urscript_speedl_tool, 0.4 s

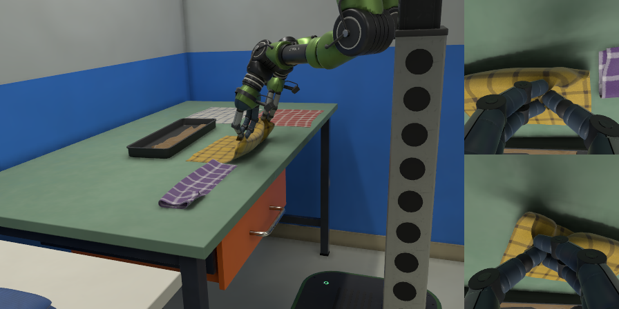R 102 320 1530, -30 95 -10, 12 -7 -99, 0, tips 0 -4 144, 12 0 146, -12 6 147. L 17 321 1316, -15 95 28, -65 12 -75, 0, tips 0 10 145, 12 -2 147, -12 -2 146. Base. Camera 1204, -1 28 96, 100 5 0

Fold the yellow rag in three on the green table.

speedl(in_tool([0.000, 0.000, 0.000, 0.00, 0.00, 0.00]), a=5) # right
rq_move(255) # right
set_thumb([0.000, 0.000, 0.000]) # right
set_index([0.000, 0.000, 0.000]) # right
set_middle([0.000, 0.000, 0.000]) # right
speedl(in_tool([0.000, 0.000, 0.000, 0.00, 0.01, 0.00]), a=5) # left
rq_move(255) # left
set_thumb([0.000, 0.000, 0.000]) # left
set_index([0.000, 0.000, 0.000]) # left
set_middle([0.000, 0.000, 0.000]) # left
set_base([0.000, 0.000, 0.000])
